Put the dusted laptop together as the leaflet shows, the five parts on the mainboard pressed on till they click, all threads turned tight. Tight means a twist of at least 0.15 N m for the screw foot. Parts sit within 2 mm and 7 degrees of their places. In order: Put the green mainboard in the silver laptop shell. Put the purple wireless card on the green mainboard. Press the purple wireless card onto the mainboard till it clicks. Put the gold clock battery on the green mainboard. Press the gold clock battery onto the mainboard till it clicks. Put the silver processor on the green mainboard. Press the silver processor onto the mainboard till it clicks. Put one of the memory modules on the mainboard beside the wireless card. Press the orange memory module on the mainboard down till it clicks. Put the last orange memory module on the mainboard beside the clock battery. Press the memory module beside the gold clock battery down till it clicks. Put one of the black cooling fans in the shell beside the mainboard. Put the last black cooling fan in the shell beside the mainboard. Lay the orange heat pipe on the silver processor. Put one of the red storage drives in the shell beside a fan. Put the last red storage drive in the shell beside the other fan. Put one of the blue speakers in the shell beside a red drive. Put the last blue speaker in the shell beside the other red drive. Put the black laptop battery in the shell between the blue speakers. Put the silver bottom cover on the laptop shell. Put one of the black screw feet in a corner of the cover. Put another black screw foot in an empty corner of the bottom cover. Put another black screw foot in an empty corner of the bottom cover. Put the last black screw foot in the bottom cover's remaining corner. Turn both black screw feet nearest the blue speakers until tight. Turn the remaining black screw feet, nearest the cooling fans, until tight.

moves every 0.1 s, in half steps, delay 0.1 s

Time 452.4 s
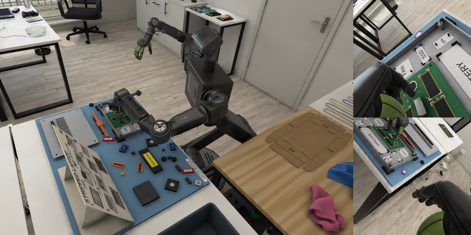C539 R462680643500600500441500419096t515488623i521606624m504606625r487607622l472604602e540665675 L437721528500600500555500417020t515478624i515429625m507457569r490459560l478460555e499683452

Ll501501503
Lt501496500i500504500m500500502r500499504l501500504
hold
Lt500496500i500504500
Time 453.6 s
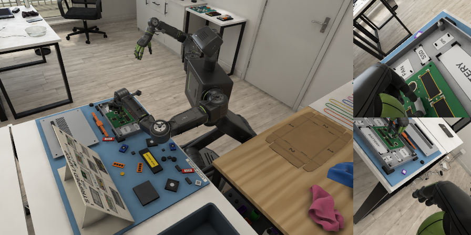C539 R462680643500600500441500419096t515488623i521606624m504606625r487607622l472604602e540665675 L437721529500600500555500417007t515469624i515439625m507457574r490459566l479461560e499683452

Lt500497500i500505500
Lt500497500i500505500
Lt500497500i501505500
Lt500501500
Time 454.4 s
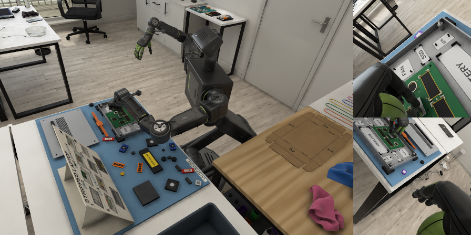C539 R462680643500600500441500419096t515488623i521606624m504606625r487607622l472604602e540665675 L437721529500600500555500417000t515463624i517450625m506457574r490460565l479461559e499683452

Lt500494500
L505498497t501488496i502511496m500500499r500499499l500499499
L515500494t502478491i504521491m500500497r500500497l501500497
L521502493t501490496i501509497l501499497
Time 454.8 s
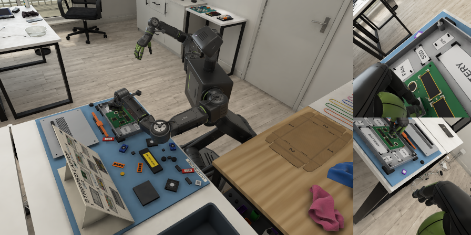C539 R462680643500600500441500419096t515488623i521606624m504606625r487607622l472604602e540665675 L437721528500600500555500417000t515460625i517449625m506457574r490460566l478461560e499683452

L523502493500502502500t500498500i499498501m500500497r500500497l501500497
L523502493i500497501l500499499
L523502493t501497499i500499500m500499500r499500500l500500501
L522502491t501495498i501502499m500500501r500500501
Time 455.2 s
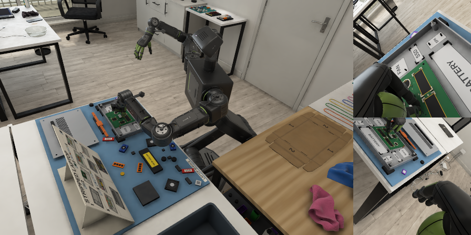C539 R462680643500600500441500419096t515488623i521606624m504606625r487607622l472604602e540665675 L441721527499600500555501416000t514461625i517449625m506457570r490460563l479460556e502684448

L522500491t501495498i501503499l500500501
L521500493t501498499i500499500
L521502493m500500501r500500501l500500501
L523502493t501497499m500500502
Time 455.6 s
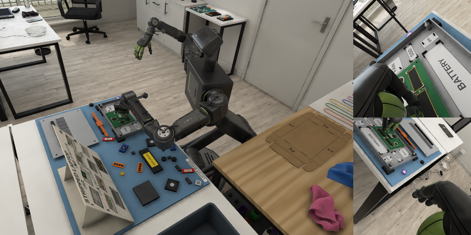C539 R462680643500600500441500419096t515488623i521606624m504606625r487607622l472604602e540665675 L446722525499600500555501416000t514461625i518451625m506457571r490460564l479460558e504685445

L523502493500502500500t501496499i500499500r500500501
L521502493m500500501
L519504494
L515508492
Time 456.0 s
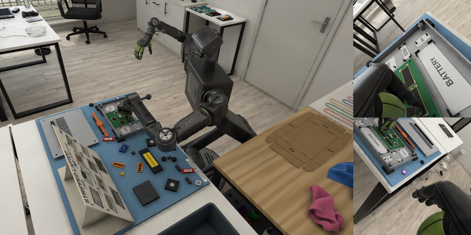C539 R462680643500600500441500419096t515488623i521606624m504606625r487607622l472604602e540665675 L451723524499600500554501416000t514462625i518451625m506457573r490460565l479460558e507686441

L509514496
L505520497t501496499i500501500
L503526497t502491497i502508497m500500499r500500499l500500499
L503528495t505473486i506526485m500500497r500500497l500500498
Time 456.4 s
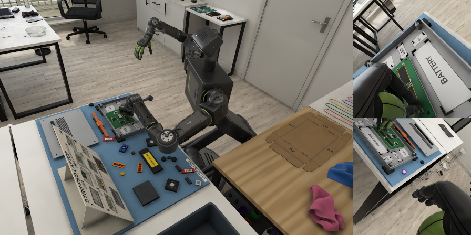C539 R463680643500600500441500419096t515488623i521606624m504606625r487607622l472604602e540664675 L452724524499600501554501416000t513459624i517449626m506457573r490460565l479460558e508687440

Li505528485
Lt505474487m500500497r500500497l501499498
Lt507475488m500500497r500500497l501499498
Lm500500497l501499498
